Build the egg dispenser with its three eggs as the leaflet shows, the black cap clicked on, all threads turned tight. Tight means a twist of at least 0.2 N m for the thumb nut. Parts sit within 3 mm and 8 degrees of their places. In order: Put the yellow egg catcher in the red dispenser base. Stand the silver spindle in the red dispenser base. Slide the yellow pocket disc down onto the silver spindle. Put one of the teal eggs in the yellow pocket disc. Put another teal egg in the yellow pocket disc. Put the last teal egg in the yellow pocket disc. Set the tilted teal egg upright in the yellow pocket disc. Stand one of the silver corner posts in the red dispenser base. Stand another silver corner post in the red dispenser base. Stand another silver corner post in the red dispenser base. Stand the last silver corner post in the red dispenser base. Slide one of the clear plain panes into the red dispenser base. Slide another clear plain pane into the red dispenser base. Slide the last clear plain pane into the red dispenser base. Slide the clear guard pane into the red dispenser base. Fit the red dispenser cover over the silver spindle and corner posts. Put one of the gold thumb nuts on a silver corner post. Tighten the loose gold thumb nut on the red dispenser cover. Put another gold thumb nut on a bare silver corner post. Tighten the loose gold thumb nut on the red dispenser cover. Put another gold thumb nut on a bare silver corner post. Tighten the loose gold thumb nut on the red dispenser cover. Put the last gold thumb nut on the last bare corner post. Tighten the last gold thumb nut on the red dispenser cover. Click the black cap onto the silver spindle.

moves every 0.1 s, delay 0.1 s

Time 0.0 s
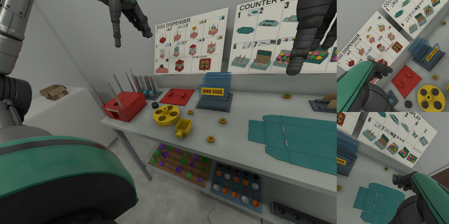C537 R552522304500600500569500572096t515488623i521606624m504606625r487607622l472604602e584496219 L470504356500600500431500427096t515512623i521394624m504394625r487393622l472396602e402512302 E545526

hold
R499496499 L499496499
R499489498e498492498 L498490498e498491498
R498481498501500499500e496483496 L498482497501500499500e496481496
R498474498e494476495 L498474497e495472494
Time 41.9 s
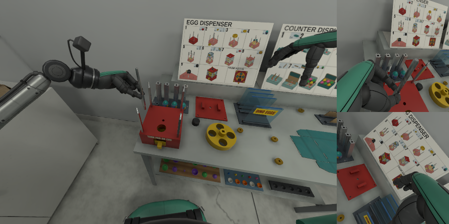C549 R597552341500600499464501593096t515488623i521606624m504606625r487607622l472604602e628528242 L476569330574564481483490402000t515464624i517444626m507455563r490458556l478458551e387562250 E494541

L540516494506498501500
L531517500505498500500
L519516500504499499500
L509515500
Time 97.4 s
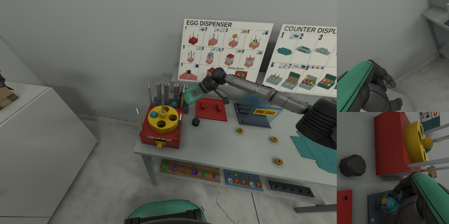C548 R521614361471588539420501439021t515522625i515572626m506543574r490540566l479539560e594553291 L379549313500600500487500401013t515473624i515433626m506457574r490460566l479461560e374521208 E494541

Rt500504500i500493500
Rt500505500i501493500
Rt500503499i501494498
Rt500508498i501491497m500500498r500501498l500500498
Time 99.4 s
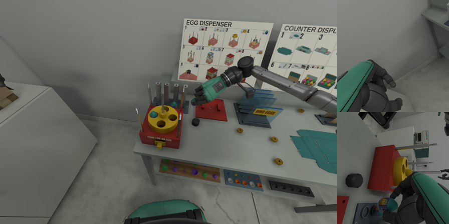C549 R533594348450578537439499421014t515526625i515566626m507544563r490542557l478541552e609547280 L379549313500600500487500401013t515473624i515433626m506457574r490460566l479461560e374521208 E494541

R472474464498498490500
R462478471497497492500
R456484477495495495500
R457488483494495498500
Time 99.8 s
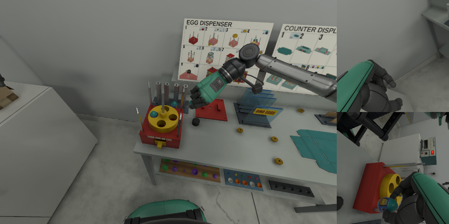C549 R524582333458584535443506418015t515526625i515566626m507545562r490542556l478542551e611542279 L379549313500600500487500401013t515473624i515433626m506457574r490460566l479461560e374521208 E494541

R461491486494495499500
R471498490e483500516
R483508494498498500500e490501508
R493514497
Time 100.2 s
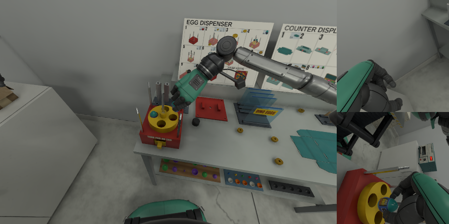C549 R507579327459587526449501414015t515526625i515566626m507545562r490542556l478542551e603542287 L379549313500600500487500401013t515473624i515433626m506457574r490460566l479461560e374520208 E494541

R498516499
R500513500
hold
hold
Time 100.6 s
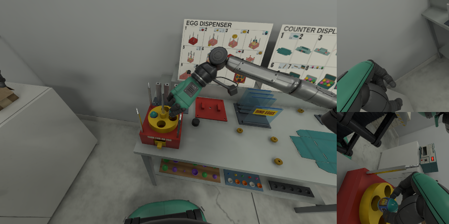C548 R505585326458587525449500414015t515526625i515566626m507545562r490542556l478542551e601545288 L379550313500600500487500401013t515473624i515433626m506457574r490460566l479461560e374521208 E494541

hold
R502506498501500500500
R502513497502501499500
R502517498502501499500
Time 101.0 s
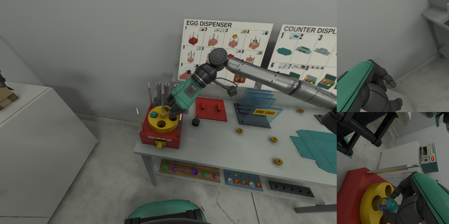C548 R506587326458587525449501414015t515526625i515566626m507545562r490542556l478542551e602545287 L379550313500600500487500401013t515473624i515433626m506457574r490460566l479461560e374521208 E494541

R501514499t500507498i501492498r500501500
R500509500t500502499i500497499r500501500
R500503500t500499500i500501500r500499500
Rt500499500i500501500r500499500
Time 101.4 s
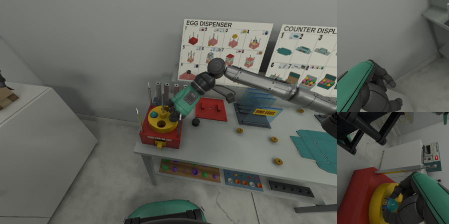C548 R506592325459587527449502414015t515526624i515566626m507545562r490543556l478542551e602547286 L379550313500600500487500401013t515473624i515433626m506457574r490460566l479461560e374521208 E494541

Rt500498500i500502500
Rt500498500i500502500
Rt500495500i500507500m500499502r500500501l500499501
Ri500508499m500499506r500498503
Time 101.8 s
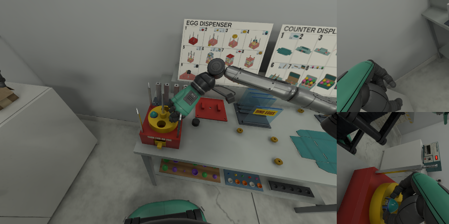C548 R506593325459587527449503414018t515523624i515568626m507545562r490542556l478542551e602547286 L379550313500600500487500401013t515473624i515433626m506457574r490460566l479461560e374521208 E494541

Ri501507499r500499506l501498505
Rt501499500i501502499m499500506l501499503
Ri500499500m499500506r500500503l501499506
Ri500497501r500500502
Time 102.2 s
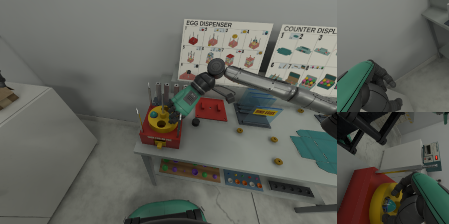C548 R506593325459587527449503414026t515520625i515576625m507544569r490541561l478540555e602547286 L379550313500600500487500401013t515473624i515433626m506457574r490460566l479461560e374521208 E494541

Rt500501500m500499503r500500502l500499504
Ri500498500m500500502r500500502
Rr500500502
R500498500r500500502
R500490500
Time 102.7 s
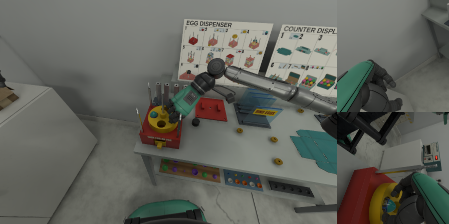C548 R506592325459587527449503414023t515520625i515573625m506544574r490540565l478539559e602547286 L379550313500600500487500401013t515473624i515433626m506457574r490460566l479461560e374521208 E494541

R502480500500501500500t500497500i500502500
R511474502500508502500e513488491
R522473504499516504500i500502500e525486479
R535478507499524506500e535487464
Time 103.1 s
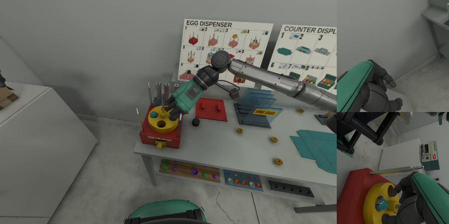C548 R507587325459587528447502415025t515519625i515574625m506544574r490540566l478539560e605544285 L379550313500600500487500401013t515473624i515433626m506457574r490460566l479461560e374521208 E494541

R544485509499530508500
R547489509498533509500
R547490509498533509500
R546489510498533508500
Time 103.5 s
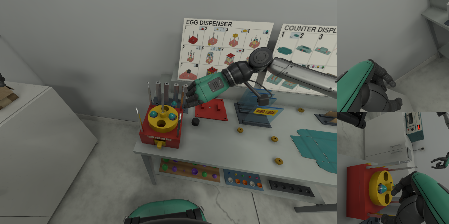C549 R525578330466584543416493446027t515518624i515576625m506544574r490540566l478539560e619539267 L379549313500600500487500401013t515473624i515433626m506457574r490460566l479461560e374521208 E494541

R545489511498533508500
R541489512498533508500
R537490512498533508500
R529491512498533507500
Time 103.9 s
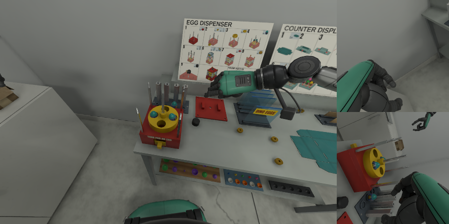C549 R545573336480582554402481492027t515518624i515576625m506544574r490540566l478539560e627531247 L379549313500600500487500401013t515473624i515433626m506457574r490460566l479461560e374521208 E494541

R520492512497531507500
R510493511497528507500
R504493511497526507500
R500493512497526506500
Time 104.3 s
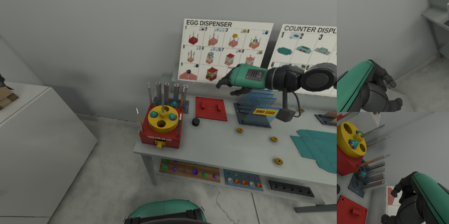C548 R554570340495583556409473532027t515518624i515576625m506544574r490540566l478539560e628527240 L379549313500600500487500401013t515473624i515433626m506457574r490460566l479461560e374521208 E494541

R494493514497528507500
R487492516496531508500
R479491518496533509500
R472491520495533509500e477523565
